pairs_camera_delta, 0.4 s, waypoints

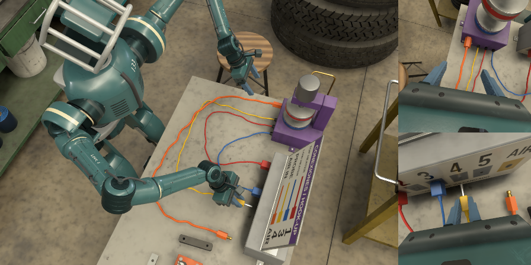R 142 244 1234, 54 58 61, -36 82 -45, 17. L 216 -193 1385, 54 57 62, -34 82 -46, 80. Base. Camera 1260, -4 -50 -86

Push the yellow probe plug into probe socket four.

R: position x=+17 y=+5 z=-5 grip=-17 | L: rotation rx=-0.2 ry=+0.5 rz=-0.2 | base forward=+0 left=+0 turn_left=+0.0
